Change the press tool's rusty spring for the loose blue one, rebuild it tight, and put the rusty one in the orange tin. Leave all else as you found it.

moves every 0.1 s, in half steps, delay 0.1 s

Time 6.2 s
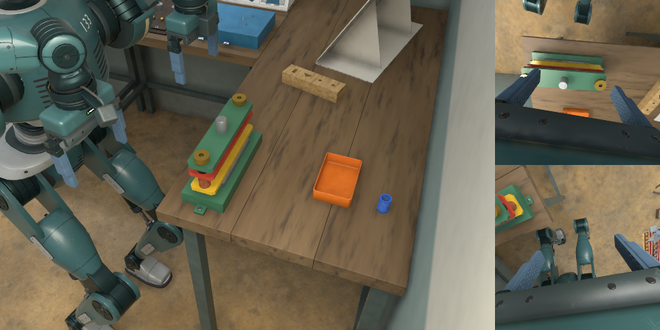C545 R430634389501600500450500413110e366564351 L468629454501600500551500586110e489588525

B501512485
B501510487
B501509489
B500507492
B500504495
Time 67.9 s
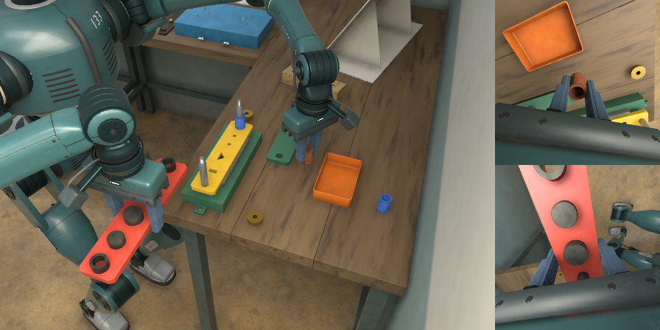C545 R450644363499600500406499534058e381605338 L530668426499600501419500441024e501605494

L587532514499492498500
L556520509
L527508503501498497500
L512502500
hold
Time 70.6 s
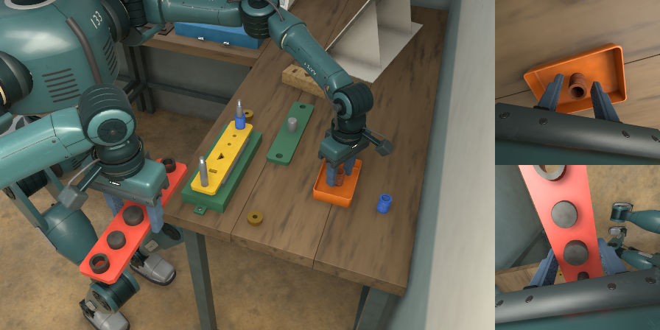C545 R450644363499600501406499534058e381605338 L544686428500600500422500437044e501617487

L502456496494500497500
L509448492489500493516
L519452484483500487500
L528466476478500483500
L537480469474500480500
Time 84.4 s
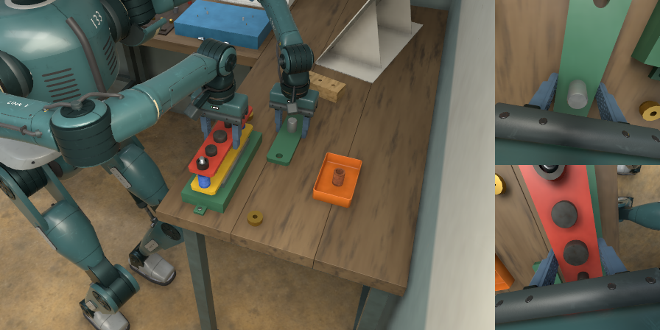C545 R478672441500600500406500534058e433611380 L521691473501600500407500536058e496612539

R500502500
R500496500
hold
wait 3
R500500500500500500518
hold
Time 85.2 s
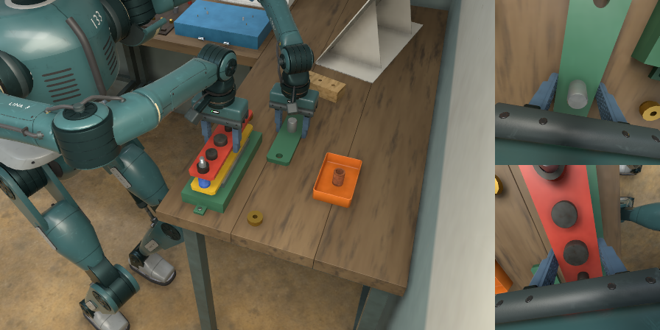C545 R478674441500600500406500534058e433611380 L521691473501600500407500536058e496612539

hold
hold
hold
hold
R498494501
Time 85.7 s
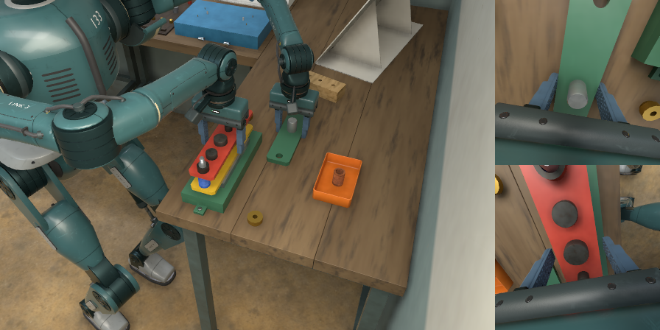C545 R478674441500600500406500534076e433611380 L521691473501600500407500536058e496612539

R498484501
R500464500 L500494500
R500444500 L500488500
R502436487500496500500 L497468499e496484505
R504440467502490499500 L498436497e493474509
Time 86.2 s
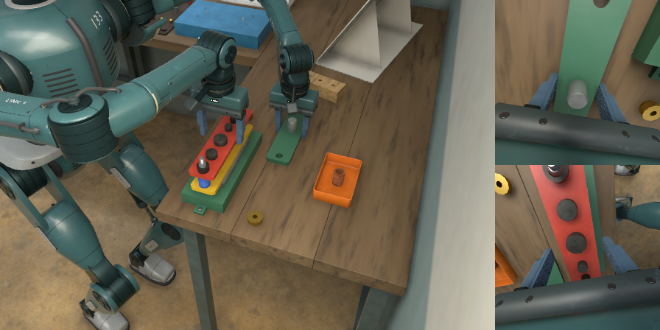C545 R479663440500600500406500533076e432606380 L521690473500600501407500536058e496611539

R507454440502484499484 L494408490e492468510
R509472418500478500500 L486388485e491464508
R513486404500476500500 L472390477
R513492400500478500500 L461398465
R514496399500478500500 L447416457500500500500
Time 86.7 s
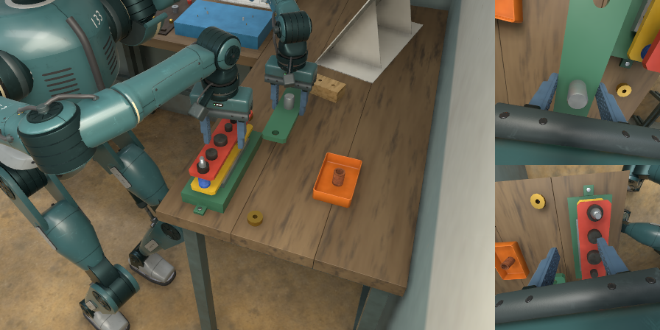C545 R482656419500600501401500515060e425605368 L515666469500600500407500536058e495603540

R514496399500478500500 L437430449
R514498399500478500500 L427444443e506462459
R514498399499476498500 L422452439e507462449
R514502401499476498500 L422458439e507464445
R514506406500476500500 L421462437e505464439
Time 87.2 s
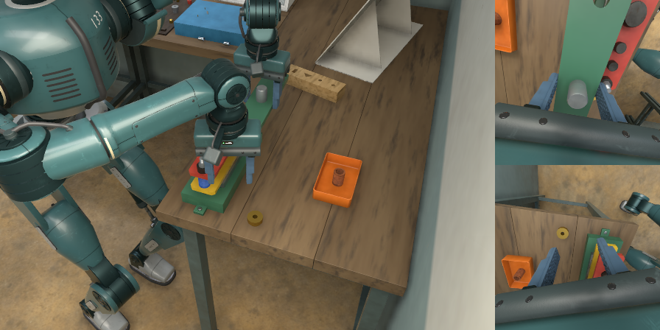C545 R486656392500600500400500495060e418607359 L497653454501600501407500536058e496594529

R511510421500480500500 L422472439e503466435
R508510447499486498500 L423488441e501472432
R504506472499492498500 L439500455e501482443
R502504487 L462506471e501492462
L483506487e501500478
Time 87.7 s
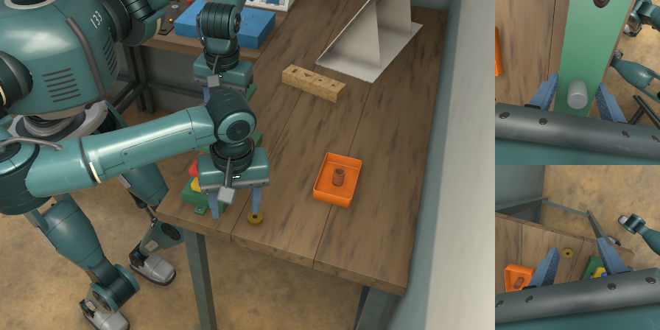C545 R488658379500600500401500483060e416608356 L480652442501600501407501536058e497589513

L492502495e500500493
L496494498e500500496
Le497494499
L500492500
hold
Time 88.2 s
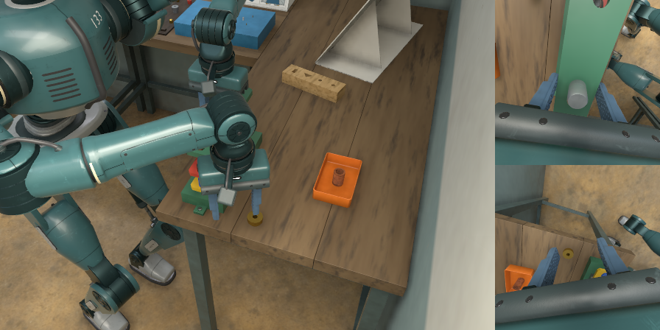C545 R488659379500600500401500483060e416608356 L479654441501600500407500536058e497589512

hold
hold
L500496500
L498502501
L498508501
L497514499
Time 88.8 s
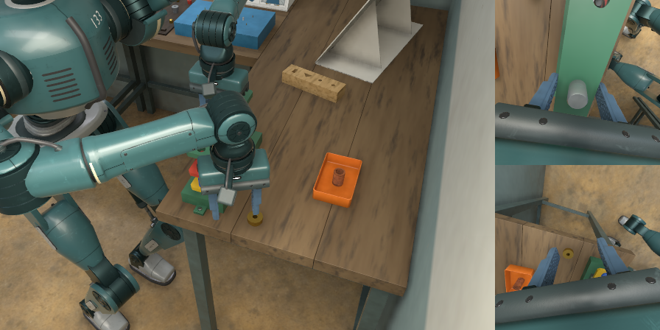C545 R488658379500600500401500483060e416608356 L479656441501600500407500536058e498590512

L499516498
L498514501
L498512501
L500510500
L500506500
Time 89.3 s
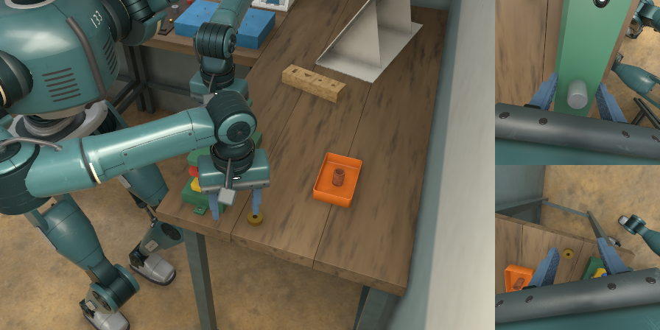C545 R488658379500600500401500483060e416608356 L479662441501600500407500536058e499592511

L500502500
hold
hold
hold
L498500501500500500518
hold
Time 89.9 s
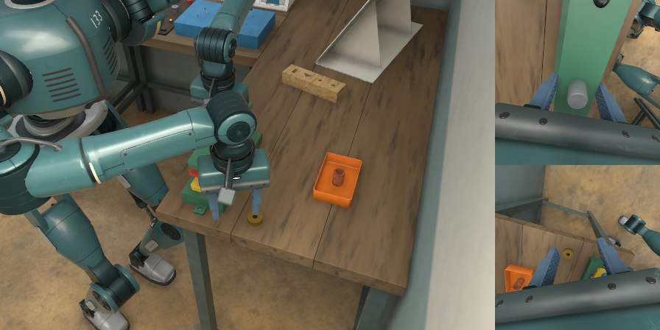C545 R488658379500600500401500483060e416608356 L479663441501600500407500536058e499593511

L498500501500500500500
L501502502
hold
hold
R501506506 L500494500
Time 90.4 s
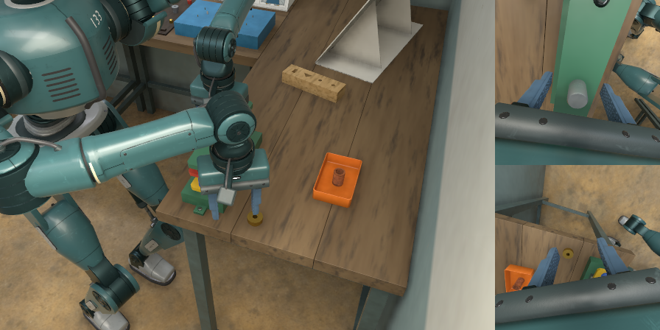C545 R487658379500600500401500483060e416608356 L479663441501600500407501536076e499593511

R506518518 L500480500
R514538538 L500456500
R522560561 L501432502500498500500e487468513
R529574576 L505422516500488500484e483464526
R531578579 L512426540500474500500
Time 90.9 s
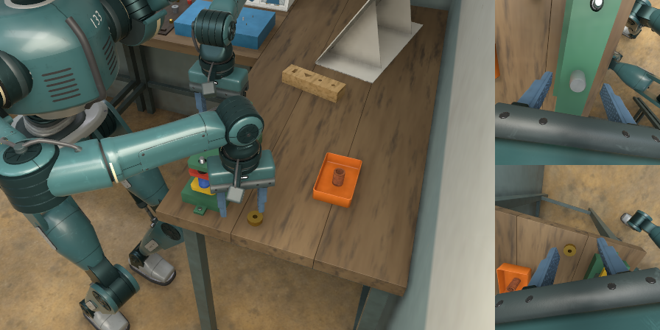C545 R492670391500600500401500483060e422614362 L479650442501600500406501533074e496587514

R526566568 L519452572500462500500
R518546550 L527492600501458502500
R511526526 L529528615501458502500
R504514511 L531550619500462500500
L530562613500462500500e461566614
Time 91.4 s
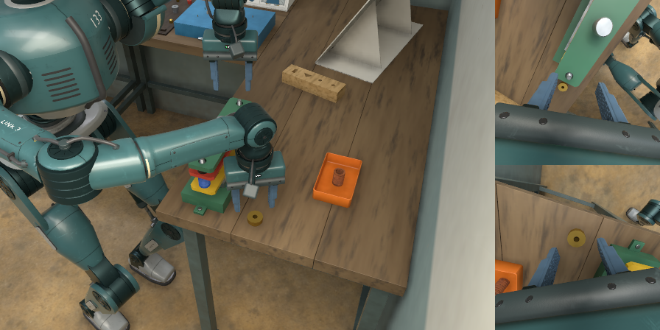C545 R496681402500600500401500483060e428620370 L486650467500600499400500499060e491595542

R501500502 L527574605503462501500
L522588589503462501500
L517604571502462499500
L511598549500468500500
L505572525500478500500
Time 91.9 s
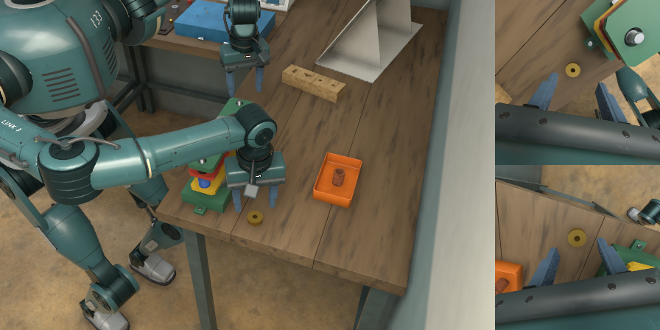C545 R496681403500600501401500483060e428620370 L492673488500600500406499466060e481612562

R500500500 L502542508502486499500
L501522502
L501510502500498500500
hold
hold
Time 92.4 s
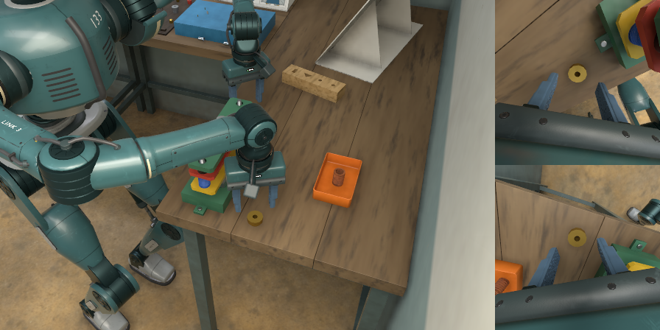C545 R496681403500600501401500483060e428620370 L492679489500600500409500459060e481614562

hold
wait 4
R501512497 L500510500
R501524497 L500524500
R501540497 L502540499
R502548496498500501500 L501550497
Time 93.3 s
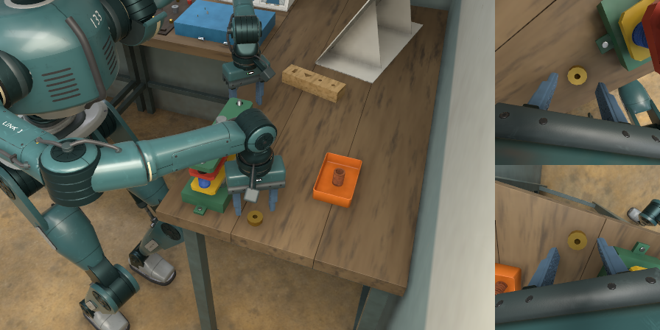C545 R496686402500600501401500483060e428622370 L492684489500600500408500460060e481614562

R502540496 L500542500e508514493
R501526497 L500526500
L500512500
R500504500
R500500500
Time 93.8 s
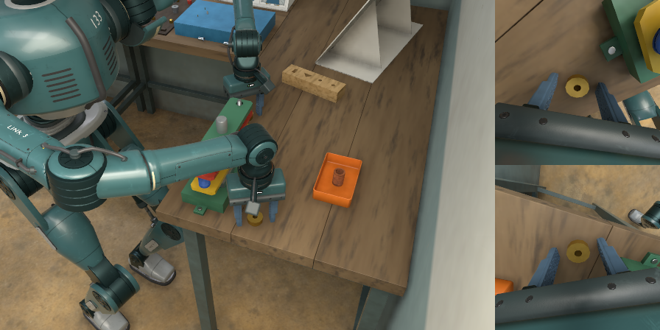C545 R496692402500600500401500483060e428625371 L492690489500600500409500460060e483616561

R500500500500500500462 L500500500500500500462
hold
R500500500
hold
hold
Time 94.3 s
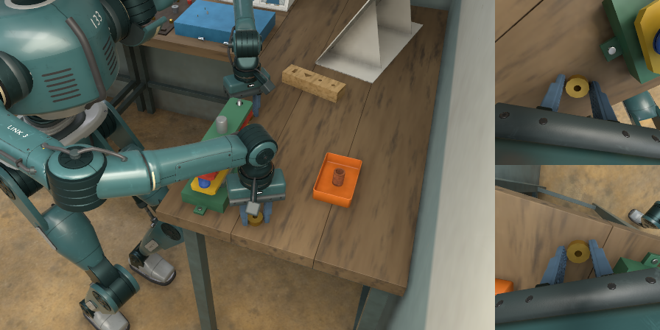C545 R496692402500600500401500483031e428625371 L492690489500600500409500459031e483616560

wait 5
L500502500
hold
hold
R500486500 L500488500500498500500
R500468500500494500500 L502470499500494500500
R498436501502474499500 L501442497500472500500
R493408504502450499500 L500422496500444500500
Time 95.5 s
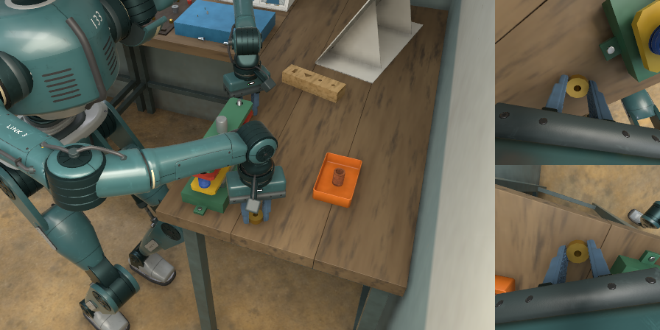C545 R496688402500600500402500479031e428622370 L492686489500600500410500456031e482616562

R481392511500422500500 L499414491502416499500
R467392519500402500500 L498416485502398499500
R449404528500392500500 L496422474503390501500
R431418536500390500500 L495428464501386502500e525462467
R415436545500394500500 L492436451500386500500e531456454
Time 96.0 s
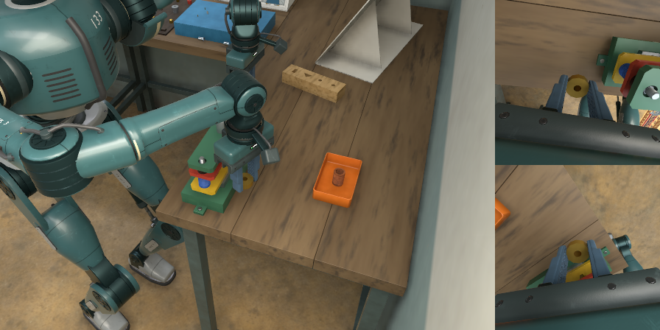C545 R488662406500600500446500416031e423609365 L492665485500600500472500404031e484610558

R408452550501402502500 L492442444502386499500e533452446
R425470542501426502500e483482482 L489450434502388499500e535450433
R451484527501452502500 L489458430500392500500e530448429
R473494514501474502500 L491472442500418500500
R488498507501488502500 L494484462500446500500
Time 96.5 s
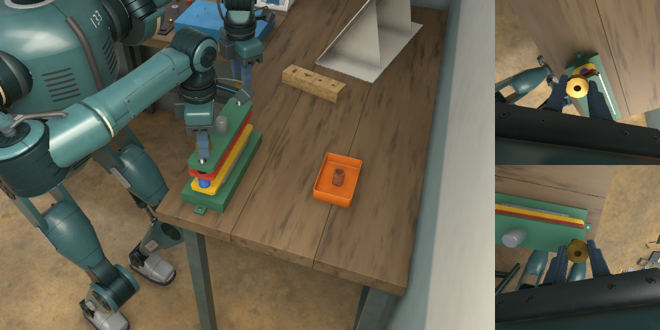C545 R470652416500600500511500401031e419605361 L489651469500600500565500424031e492597542

L497492479498470501500
R499500503 L498496489498486501500
hold
hold
hold
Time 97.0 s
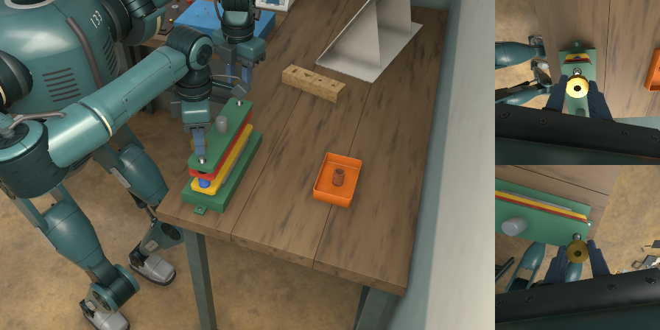C545 R469652417500600500514500401031e419605361 L488650465500600500578500438031e493596539

R500506500 L500506500
R501514502 L500516500
R501524502 L499526503
R504528502 L499530503
R503526501 L499528503
R500520500 L500522500
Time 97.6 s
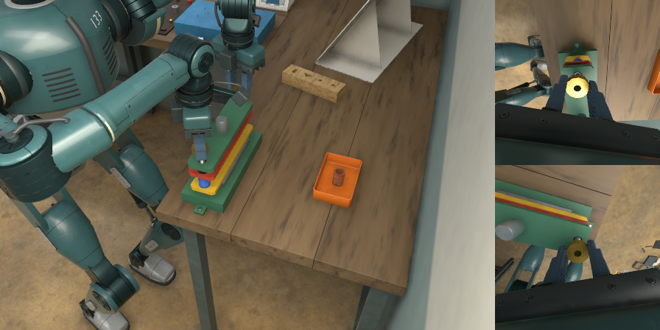C545 R470657417500600500514500401031e420608361 L488655465500600500578500437031e494598540

R500514500 L500514500
R500508500 L500508500
R500504500 L500504500
hold
hold
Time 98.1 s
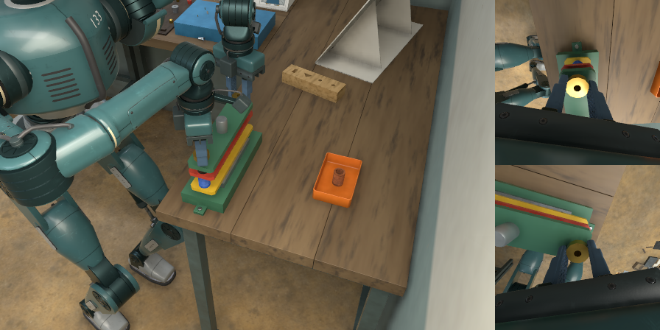C545 R470660417500600500514500401031e420609361 L488658465500600500578500438031e494599540

R500500500500544500500 L500500500500544500500
R500500500500588500500 L500500500500588500500e501500497
R499500498498610501500 L500500500500608500500
R497500499498610501500 L500500500500610500500
R498500501498610501500 L500500500498610501500
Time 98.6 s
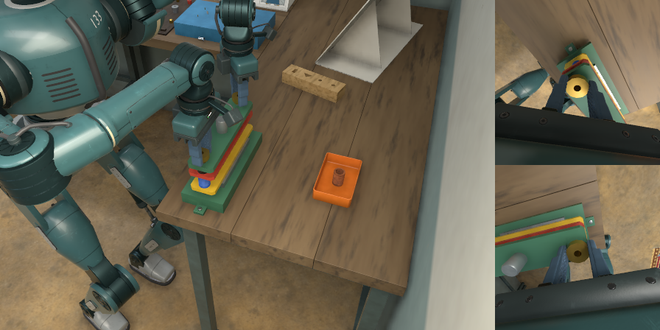C545 R470660417500600501446501416031e419608360 L488658465500600500520500402031e494600539

R498500501498610501500 L499500498498610501500e502506503
R498500501498610504500 L499500498498612501500
R498500501498610504500 L499500498498612501500
R497500502499610503500 L497500499498610501500
R497498502499610503500 L497500499497610502500e498502501
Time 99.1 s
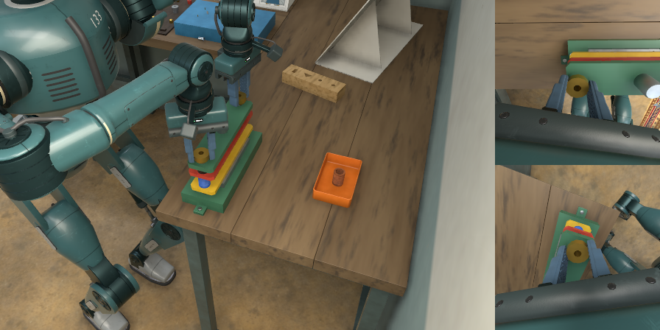C545 R469660417501600500400501499031e419605360 L488658465501600501428501431031e495602539

R498498504499612503500 L497500499497610502500
R498498504499612503500 L498500501498610504500
R498498504499610503500e499478505 L498500501499610503500
R498498504499610503500 L498500501499610503500
R500498504499610503500 L498500501498610504500
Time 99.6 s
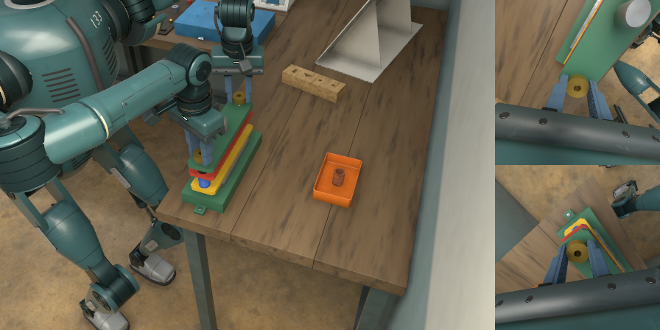C545 R469660417501600500445501584031e418601361 L488658465501600500403501522031e495604539

R500498504499610503500 L498500501499612503500e501506502
R500498504499610503500 L498500501499612503500
R500498504501612502500 L498500501499610503500
R500498504501612502500 L498500501499610503500e500502500
R502498503501610502500 L498500501499610503500
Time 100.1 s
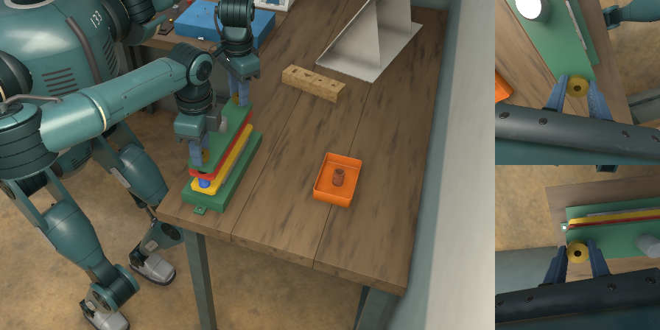C545 R469660417500600500541500591031e418597362 L488658465500600500466500594031e495606539

R502498503501610502500 L498500501499610503500
R502498503499610503500 L498500501499612503500
R502498503499610503500 L500500500499612503500e501502502
R502498503499610503500 L500500500498610501500
R504498502499612503500 L500500500497610502500
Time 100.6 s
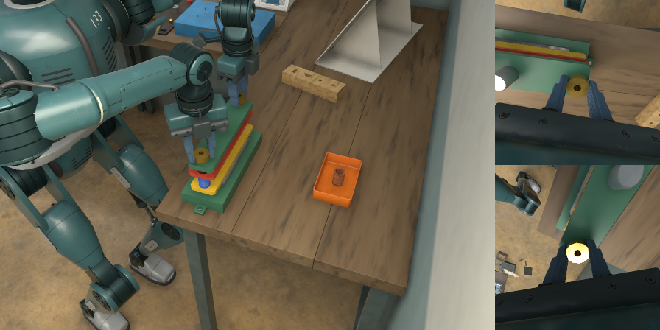C545 R469660417500600500599500516031e417592364 L488658465500600500561500579031e496607539

R504498502499604503500 L500500500497604502500
R502498503499566503500 L500500500498566501500
R502498503501526502500 L500498500499526503500
hold
hold
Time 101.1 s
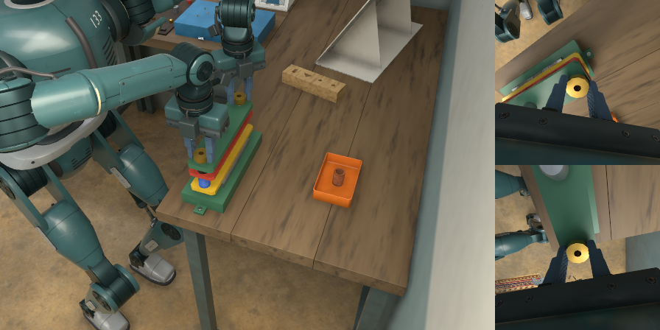C545 R469660417500600500594500466031e417589365 L488658465500600500591500540031e496608539

R502498503500498500511 L500500500498500501511
hold
hold
R500500500501500502500
R499500498501492502500 L499500498500492500500
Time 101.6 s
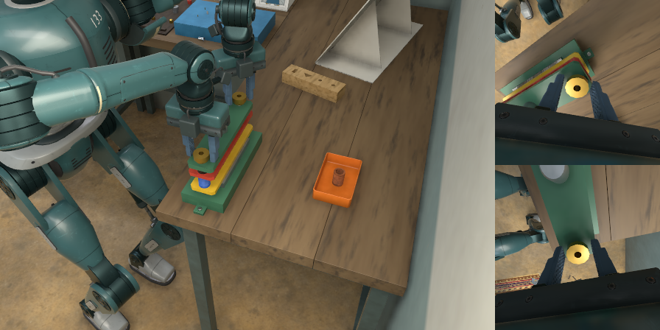C545 R470660418500600500594500466042e417589365 L488658465500600500591500540042e496608539

R499500498500456500500 L500500500502456499500e499488498
R498500497502418499500 L500500500502416499500
R499500498502396499500 L500500500500396500500
R499500498502392499500 L499500498500392500500
R500500500501390497500 L500500500500392500500
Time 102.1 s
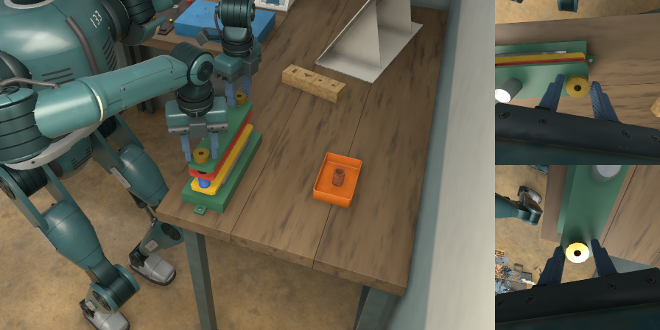C545 R469660417500600501594500534042e417594363 L488658465500600500544500590042e496607539

R499502498499390498500 L500500500502392499500e499492498
R500500500500392500500e503512498 L500500500503392501500
R500500500500392500500 L500500500500392500500
R501500502502392499500 L500500500500392500500
R500502500502392499500 L500500500500390500500e497492499
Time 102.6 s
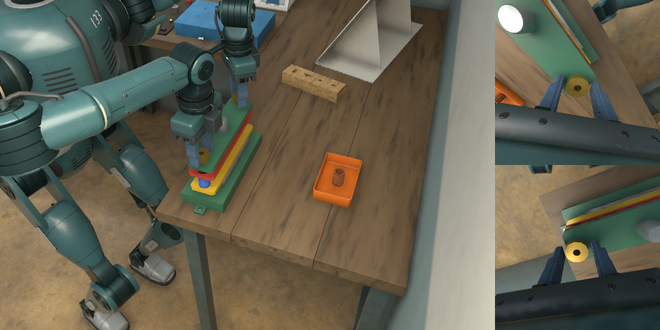C545 R469660418500600500524500597042e418598362 L488658465500600500450500587042e495606539

R499500498502392499500 L500500500502390499500
R500500500502392499500 L500498500502392499500
R500500500502392499500 L498500501500392500500
R500500500501390497500e502508499 L500500500500392500500e498492504
R500500500499390498500 L500500500500392500500
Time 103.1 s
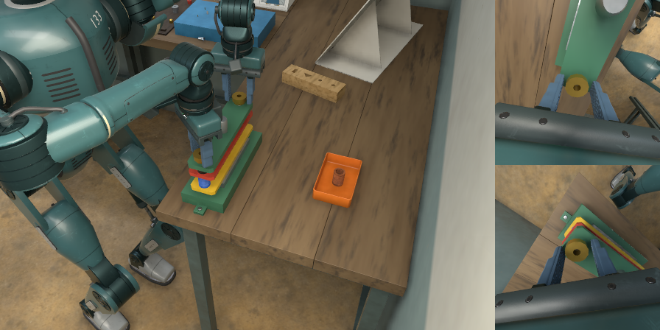C545 R469660417500600500433500574042e419603361 L488658465500600500400500507042e495604539

R500500500500392500500 L500500500502392499500
R500500500502392499500 L500502500503392501500e499490498
R500500500502392499500 L500500500500390500500
R500500500502392499500 L500498500500390500500
R500500500500392500500e504506502 L501500502502392499500
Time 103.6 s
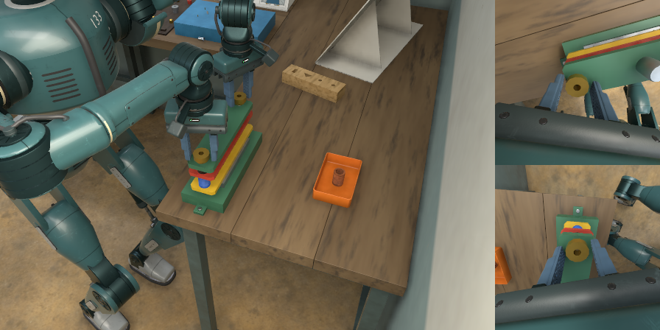C545 R469660417500600500401500485042e419606361 L488658465500600500439499421042e495602540

R500502500500390500500 L502500499502392499500
R500500500502390499500 L499500498502392499500e498488501
R500500500502392499500 L500500500500392500500
R500500500502392499500 L500500500500392500500
R500500500500392500500 L500500500502392499500
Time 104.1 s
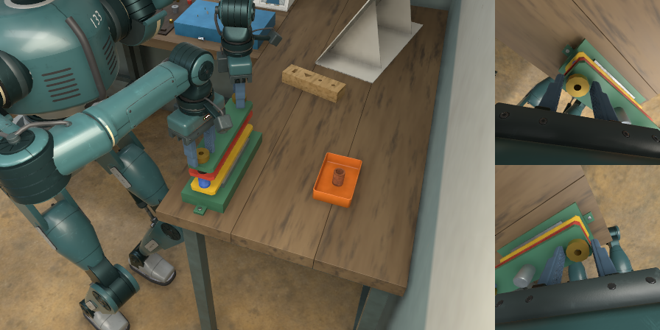C545 R469660417500600500458500409042e420609360 L488658465500600499532500405042e494600539

R500500500500392500500e501504502 L500500500503392501500e499488498
R500500500502392499500 L500498500500390500500
R500500500502398499500 L500498500500398500500
R500500500500434500500 L500500500500436500500
L500500500500474500500
